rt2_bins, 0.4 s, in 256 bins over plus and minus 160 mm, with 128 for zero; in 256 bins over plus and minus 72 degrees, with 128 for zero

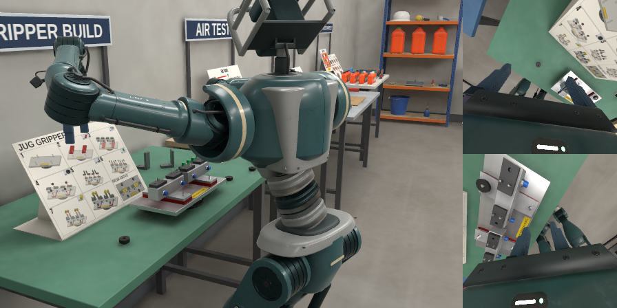R 386 -122 175, -1 1 -100, -51 -86 0, 40. L 381 383 316, 0 0 -100, 71 -71 0, 110. Base. Camera -687 928 578, 67 -69 -27, -72 -69 0

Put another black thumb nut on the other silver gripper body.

0 142 94 120 128 128 140 142 128 128 128 128 128 128 0 128 128 128
